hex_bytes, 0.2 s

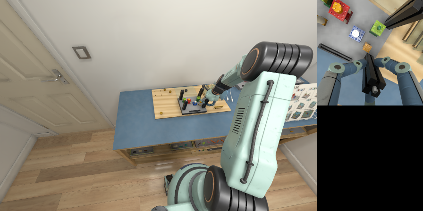R 377 659 528, -4 98 19, 99 1 14, 19, tips 0 -16 145, 16 8 146, -17 9 146. Base. Head -7 53. Camera 764, 0 80 60, 100 0 0

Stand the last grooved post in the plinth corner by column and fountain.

7F480783D800800800F76800800800800800800800800800800800800800800
